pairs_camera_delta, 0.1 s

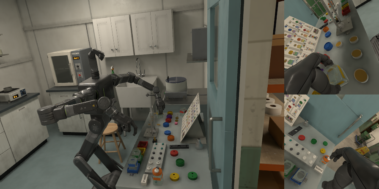R -85 222 1146, 10 94 32, 97 -3 -23, 68, tips 15 5 124, 24 88 125, 6 88 125, -10 40 66, -22 39 59. L 173 175 1964, 10 94 32, -24 -29 93, 52, tips 15 -10 125, 24 -77 126, 6 -77 126, -10 -40 66, -21 -39 60. Base. Camera 867, -10 -94 -32

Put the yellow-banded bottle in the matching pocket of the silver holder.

R: grip=+1 thumb thumb_x=+0 thumb_y=+0 thumb_z=+0 index index_x=+0 index_y=+0 index_z=+0 middle middle_x=+0 middle_y=+0 middle_z=+0 ring ring_x=+0 ring_y=+0 ring_z=+0 little little_x=+0 little_y=+0 little_z=+0 | L: position x=+0 y=+0 z=+0 grip=-3 thumb thumb_x=+0 thumb_y=-3 thumb_z=+0 index index_x=+0 index_y=+1 index_z=+0 middle middle_x=+0 middle_y=+2 middle_z=+0 ring ring_x=+0 ring_y=+0 ring_z=-1 little little_x=+0 little_y=+0 little_z=+0 | base forward=+0 left=+0 turn_left=+0.0
